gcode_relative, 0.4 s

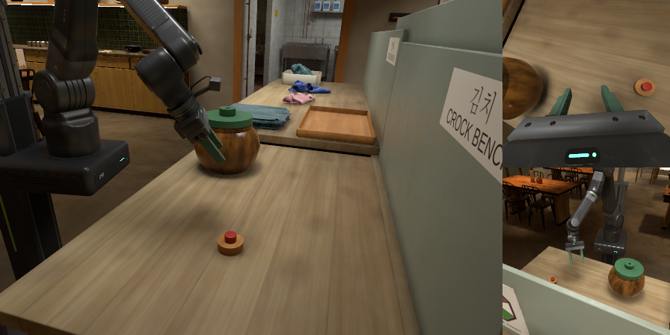R 526 -157 167, 50 28 -82, 25 -95 -17, 56. Camera 661 -886 435, -7 92 -39, 100 9 4

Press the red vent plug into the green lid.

G91 G1 X12.0 Y-86.1 Z-42.1 A-2.9 B-7.1 C-8.9 S56.4
